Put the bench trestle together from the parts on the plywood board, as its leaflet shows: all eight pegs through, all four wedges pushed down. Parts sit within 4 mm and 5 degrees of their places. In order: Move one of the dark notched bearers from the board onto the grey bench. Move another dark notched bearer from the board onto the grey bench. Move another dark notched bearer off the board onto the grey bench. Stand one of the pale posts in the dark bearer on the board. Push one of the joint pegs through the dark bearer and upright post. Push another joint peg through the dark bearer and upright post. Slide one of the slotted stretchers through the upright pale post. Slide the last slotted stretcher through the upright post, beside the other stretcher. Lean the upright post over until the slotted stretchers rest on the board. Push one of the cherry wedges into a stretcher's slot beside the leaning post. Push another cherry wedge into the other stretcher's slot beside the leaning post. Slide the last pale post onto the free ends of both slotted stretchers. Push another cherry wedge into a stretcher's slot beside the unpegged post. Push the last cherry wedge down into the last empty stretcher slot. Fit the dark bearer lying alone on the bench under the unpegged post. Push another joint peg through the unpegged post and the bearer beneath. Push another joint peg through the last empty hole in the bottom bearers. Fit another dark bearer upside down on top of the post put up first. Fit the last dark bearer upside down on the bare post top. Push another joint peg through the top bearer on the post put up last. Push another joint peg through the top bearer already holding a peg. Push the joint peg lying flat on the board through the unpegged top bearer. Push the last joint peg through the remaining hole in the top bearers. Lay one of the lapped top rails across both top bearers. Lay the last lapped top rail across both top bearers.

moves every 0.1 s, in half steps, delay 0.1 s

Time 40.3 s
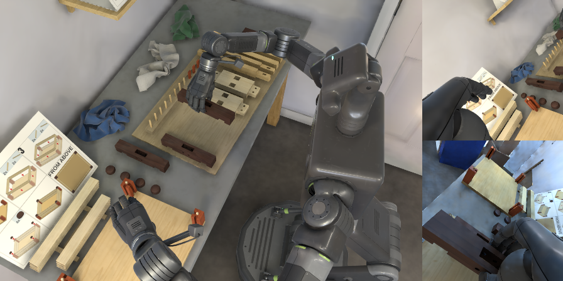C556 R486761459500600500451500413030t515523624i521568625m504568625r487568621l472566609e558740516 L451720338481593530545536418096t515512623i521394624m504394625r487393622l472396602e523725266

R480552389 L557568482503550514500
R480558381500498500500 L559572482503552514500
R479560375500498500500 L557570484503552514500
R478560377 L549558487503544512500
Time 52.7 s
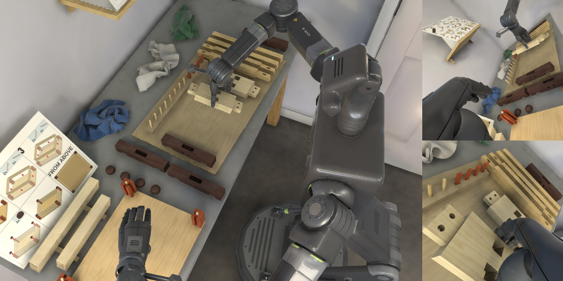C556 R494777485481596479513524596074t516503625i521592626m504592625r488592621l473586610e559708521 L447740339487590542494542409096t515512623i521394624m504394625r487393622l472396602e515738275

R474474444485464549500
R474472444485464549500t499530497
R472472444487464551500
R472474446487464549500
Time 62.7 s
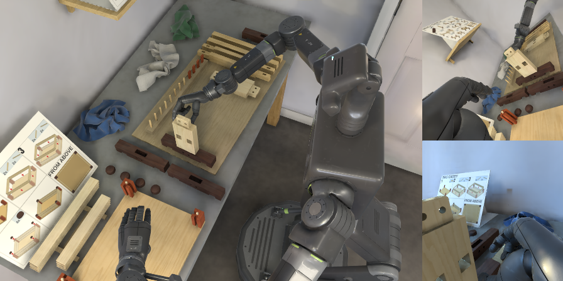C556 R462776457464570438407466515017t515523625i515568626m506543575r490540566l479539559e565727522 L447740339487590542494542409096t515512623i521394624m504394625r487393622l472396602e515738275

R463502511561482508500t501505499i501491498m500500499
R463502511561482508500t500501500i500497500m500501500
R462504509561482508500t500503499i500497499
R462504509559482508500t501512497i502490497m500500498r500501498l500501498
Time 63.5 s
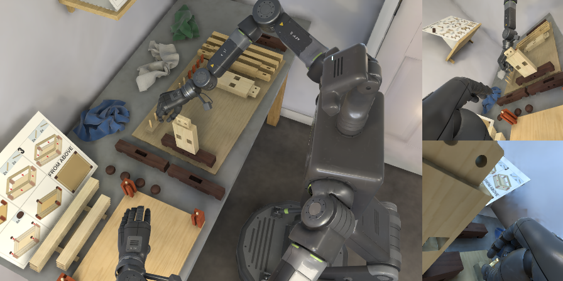C556 R446780463463593498414465462003t515533623i516559624m506543573r490540565l478539559e539699507 L447740339487590542494542409096t515512623i521394624m504394625r487393622l472396602e515738275

R464508508561480508500e448470443
R464508508561480508500e457484451
R464510508561482508500t500499500e461498457
R466510508557482508500e463504458
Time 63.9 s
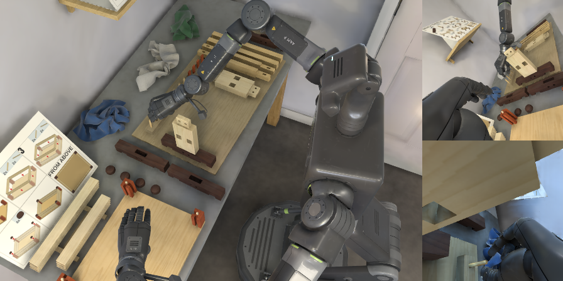C556 R438781466456585530422481440009t515530625i515563625m506543574r490540566l479539560e530695497 L447740339487590542494542409096t515512623i521394624m504394625r487393622l472396602e515738275

R470510508553484506500e467512464
R476510508543486507500e474514472
R484504505530490506500e483512481
R490500505518494503500e489508489
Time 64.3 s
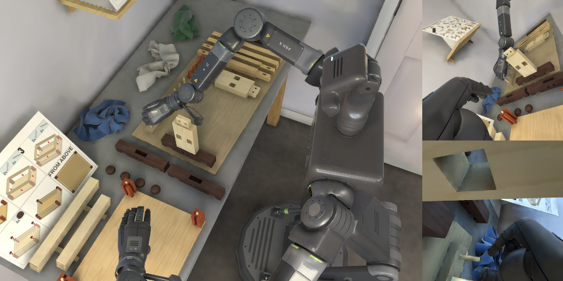C556 R432783468448570549429497429009t515529625i515563625m506543574r490540566l479539560e525697491 L447740339487590542494542409096t515512623i521394624m504394625r487393622l472396602e515738275

R498502504508498501500e498506498
hold
hold
R502496500500500500500
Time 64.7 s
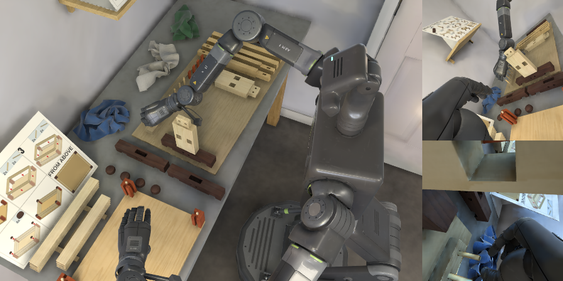C556 R432783468448568551430500429009t515529625i515563625m506543574r490540566l479539560e525698491 L447740339487590542494542409096t515512623i521394624m504394625r487393622l472396602e515738275

hold
hold
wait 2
R504500502
hold
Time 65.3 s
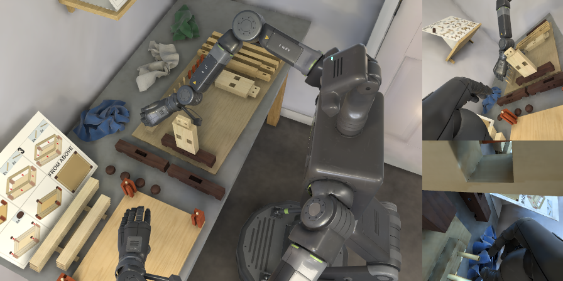C556 R432783468448568551430500429009t515529625i515563625m506543574r490540566l479539560e525697491 L447740339487590542494542409096t515512623i521394624m504394625r487393622l472396602e515738275

R504500502
hold
hold
R502504502
R502510502e500514504
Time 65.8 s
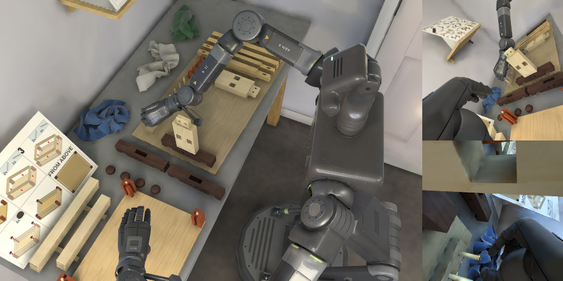C556 R432784468448568551430500429009t515529625i515563625m506543574r490540566l479539560e525698491 L447740339487590542494542409096t515512623i521394624m504394625r487393622l472396602e515738275

R502518502e503528512
R502522502e501532510
R504524502e501534510
R502514500e500524506
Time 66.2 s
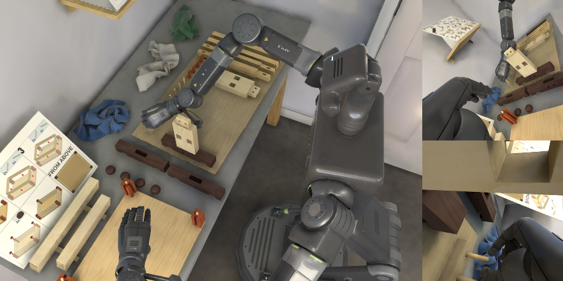C556 R432788468448568551430500429009t515529625i515563625m506543574r490540566l479539560e525703493 L447740339487590542494542409096t515512623i521394624m504394625r487393622l472396602e515738275

Re502514506
R502502502
hold
hold
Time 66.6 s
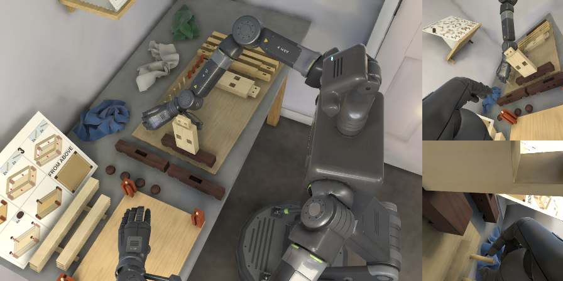C556 R432789468448568551430500429009t515529625i515563625m506543574r490540566l479539560e525705494 L447740339487590542494542409096t515512623i521394624m504394625r487393622l472396602e515738275

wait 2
Rt500504500i500497500
Rt500506500i500495500
Rt500506500i500495500
Rt500505500i501494500
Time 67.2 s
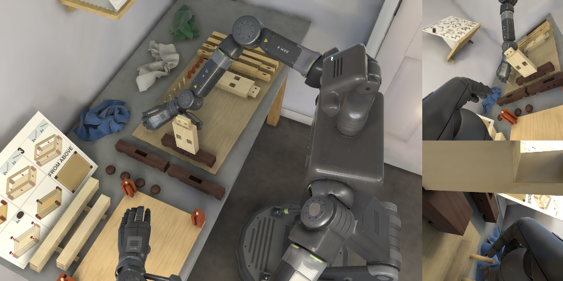C556 R432789468448568551430500429002t515534625i516559626m506543574r490540566l479539560e525705494 L447740339487590542494542409096t515512623i521394624m504394625r487393622l472396602e515738275

Rt500505500i501494500
Rt500505500i501494500
Rt501503499i501496499
Rt501507497i501492497m500500498r500500498l500500498
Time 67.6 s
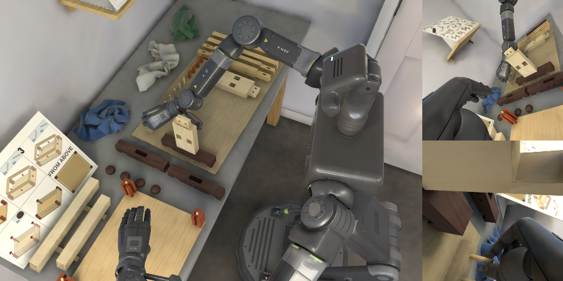C556 R432789468448568551430500429000t515537625i516556627m506543574r490540566l479539560e525705494 L447740339487590542494542409096t515512623i521394624m504394625r487393622l472396602e515738275

Rt501509496i501491496m500500497r500500497l501500497
Rt501511496i501491496m500500497
Rt501511497i502491497m500500497r500500497l501501497
Rm500500497r500500497
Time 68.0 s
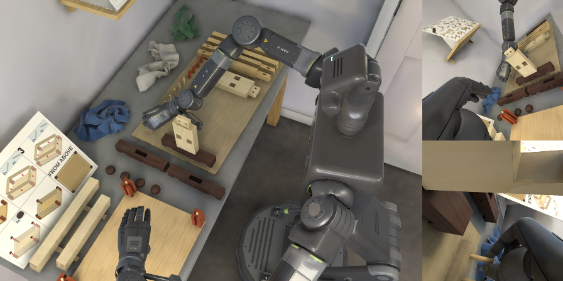C556 R432789468448568551430500429000t515538624i516555626m506544571r490540563l479539556e525705494 L447740339487590542494542409096t515512623i521394624m504394625r487393622l472396602e515738275

Ri502490497m500500497r500500497l500500498
Rt501509497m500500497r500500497l500500498
R502494502 L505498508500498496500t500496501i500505501m500505500r500505500l500503502
R502490502m500500497r500501497l500501498 L505502520501496492500
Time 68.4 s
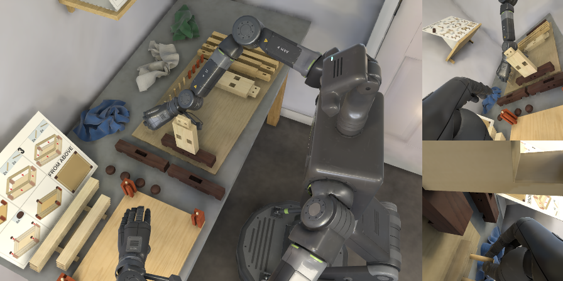C556 R432789468448568551430500429000t515538624i517556626m506544567r491540559l479540553e525705494 L447740339487590542495542409096t515511623i521396625m504395625r488395622l472396603e515738275

R502480502e507496508 L507506540505492482500t500496501m500505500r500505500l500503502
R502472502m500500497l500501498e511492511 L510514563508488471500t500494501i500502500m500500501r500502500
R504464502498500500500m500501498r499501499e513492515 L514518585509484461500t500499500i500501500m500501500
R506458502496502500500e515488517 L517524603511482455500
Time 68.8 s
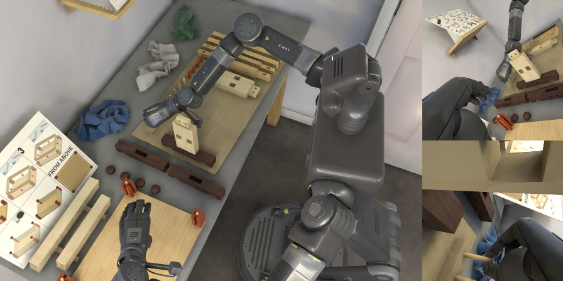C556 R432784468448568551430499429000t515538624i517555626m506544564r490541557l479541551e527704496 L449743350500589546510545411091t515505625i521401625m504399626r488399622l472399604e513741278

R514462503488508499500e520494523 L518526611513480451500i500499500
R522468504480514499500r500501499l500501500e526502530 L518528613515478449500
R535474508468522498500 L518526615514476447500
R547488511458528497500 L520530615514478447500
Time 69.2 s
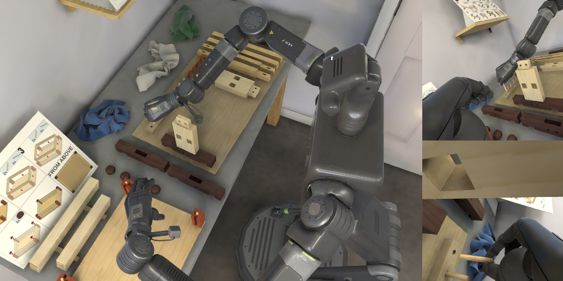C556 R436779469453575546424492436000t515538624i517555626m506545563r490542556l478542551e532703502 L453749372523580555538545419092t515507624i521400625m504400625r488399622l472399604e509747285

R553490512452532497500 L520528615515478449500
R557496512450534497500 L520530613515478449500
R557498512448534498500 L520530613513478449500e485530545
R557498512448534498500 L520532613512478447500e485528549
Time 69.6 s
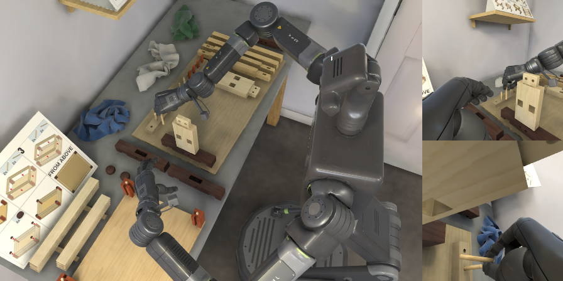C556 R446778470461587530413477456000t515538624i517555626m506545563r490542556l478542551e540707509 L456753392538566565560536429092t515507624i521400625m504400625r488399622l472399604e506753292

R555498514450534497500 L520530613513476449500e487528551
R557496512450534497500 L522532613514476447500e490532555
R557498512448536496500t503509497 L521530607513478451500
R557498512448534496500 L518526593511480457500
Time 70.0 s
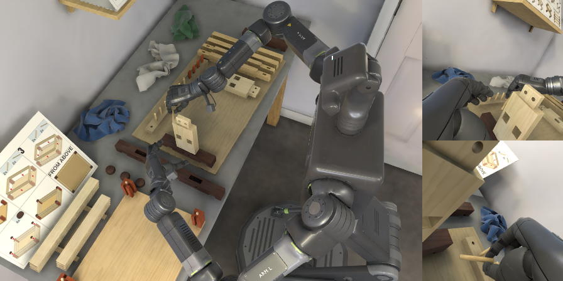C556 R458778472468595503405469492000t515538624i517555626m506545563r490542556l478542551e555714519 L461760418548541578581513443092t515507624i521400625m504400625r488399622l472399604e503760305

R557498512448534498500 L515520575510484465500
R559500512448534498500e568520523 L512516551506488476500
R559500512448536498500e570516521 L506508530503494486500
R559500510450534495500e567514517 L503502510502496494500
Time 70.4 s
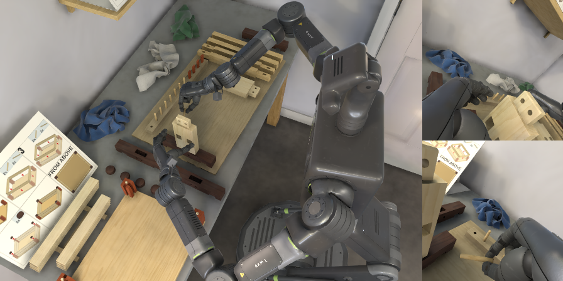C556 R469778474468592477407474525000t516538624i517555626m506545563r490542556l478542551e569718524 L463763430548528583587500450092t515507624i521400625m504400625r488399622l472399604e502763312

R559502510450534495500e567514513
R559502508450534497500
R555504506452532497500
R548512505458528497500
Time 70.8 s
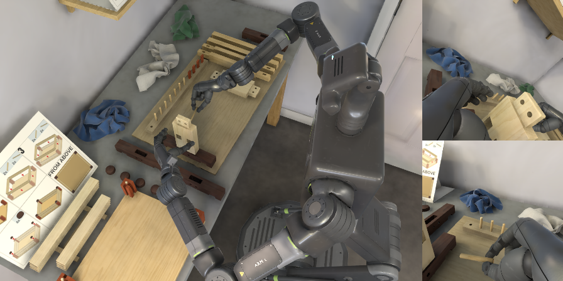C556 R480778475462581455416489553000t516538624i517555626m506545563r490542556l478542551e582721526 L463763430547527584587499451092t515507624i521400625m504400625r488399622l472399604e502763312

R534518500468522498500
R520522493478514499500
R507524489488506499500
R499518492
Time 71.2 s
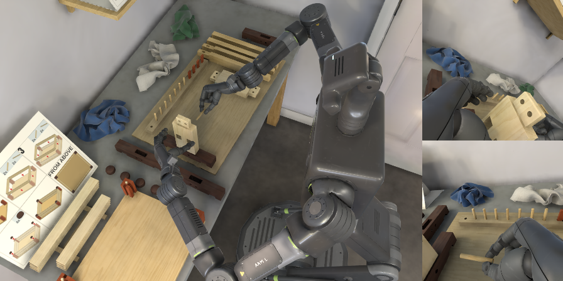C556 R485782474457573446422500562000t516538624i517555626m506545563r490543556l478542551e586723527 L463763430547527584587499451092t515507624i521400625m504400625r488399622l472399604e502763312

R498512494
hold
hold
hold
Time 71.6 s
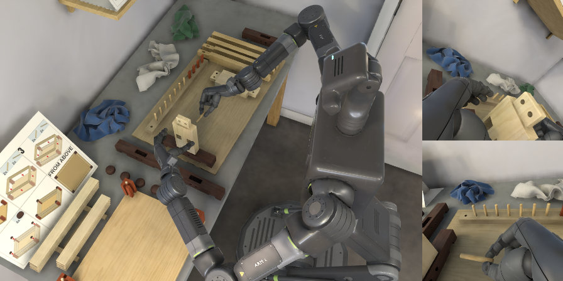C556 R484784474457573446422501562000t516538624i517555626m506545563r490542556l478542551e585724526 L463763430547527584587499451092t515507624i521400625m504400625r488399622l472399604e502763312

hold
hold
R500498496 L500498496
R500496494 L500498494
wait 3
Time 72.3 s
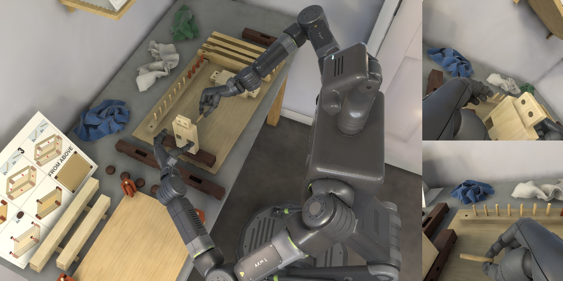C556 R484784473458573446422501562000t516538624i517555626m506545563r490542556l478542551e585724526 L463763430547527584587499451092t515507624i521400625m504400625r488399622l472399604e502763311

L502500502
L504500506
L509502513
L513504519
L516506525
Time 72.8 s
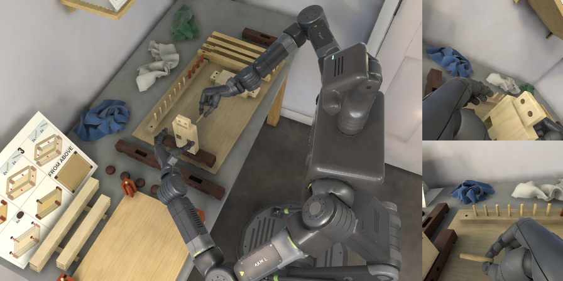C556 R484784473458573446422501562000t516538624i517555626m506545563r490543556l478542551e585724526 L464763432547527584587499451092t515507624i521400625m504400625r488399622l472399604e502764313

L518508527500500502500
L516508527
L515506521
L511504515
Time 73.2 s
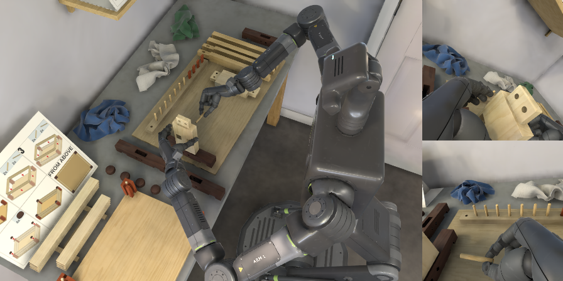C556 R484784473458573446422501562000t516538624i517555626m506545563r490543556l478542551e585724526 L467765437547528584587500451092t515507624i521400625m504400625r488399622l472399604e502765317

L509502509
hold
L502498500
hold
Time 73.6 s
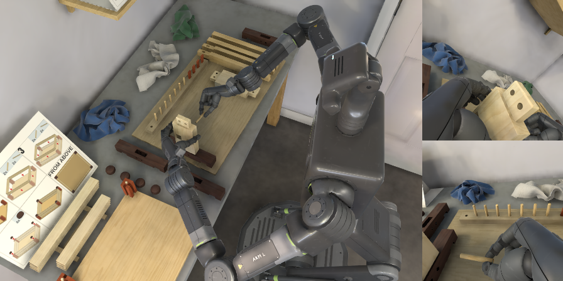C556 R484784473458573446422501562000t516538624i517555626m506545563r490542556l478542551e585724526 L468766439547528584587500451092t515507624i521400625m504400625r488399622l472399604e502765318

hold
Lt500494500i500505500m500505500r500505500l500503502
hold
Lt500495500i500505500m500505500r500505500l500504502
Lt500495500i500505500m500505500r500505500l500505502
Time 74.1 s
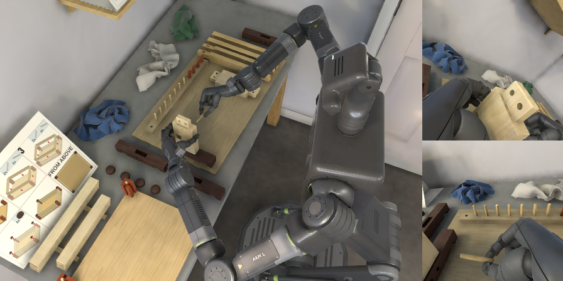C556 R484784473458573446422501562000t516538624i517555626m506545563r490542556l478542551e585724526 L468766439547528584587500451081t515501624i521405625m504405625r488404622l472404607e502765318

Lt500494500i500505500m500505500r500505500l500505502
Lt500499500i500505500m500505500r500505500
Lt500492501i500503501m500501500r500501500l500503501
Lt500479500i500509501m500504500r500502500
Lt501466498i500515501m500507500r500504500
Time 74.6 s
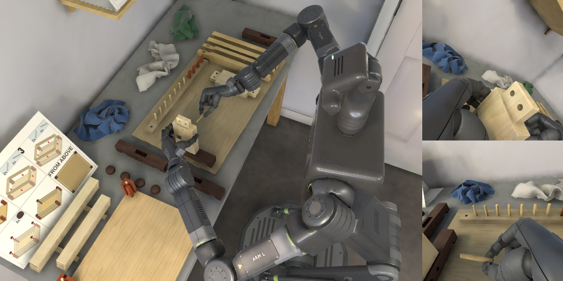C556 R484784473458573446422501562000t516538624i517555626m506545563r490542556l478542551e585724526 L468766439547528584587500451077t515499624i521408626m504408625r488408621l472410609e502765318

Lt501465497i500517500m500509500
Li499518499m500510499
Lr500505500
Li500518500
Li500517500r500505500
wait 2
L500502498
L500504498
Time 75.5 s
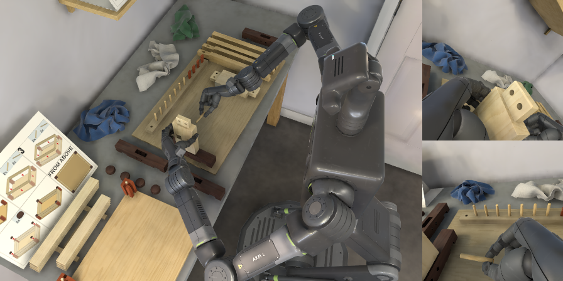C556 R484784473457573446422501562000t516538624i517555626m506545563r490542556l478542551e585724526 L468766439547528584587500451074t516498625i521409625m504408625r487408621l472410609e502765318

L500508498
hold
L500508498
hold
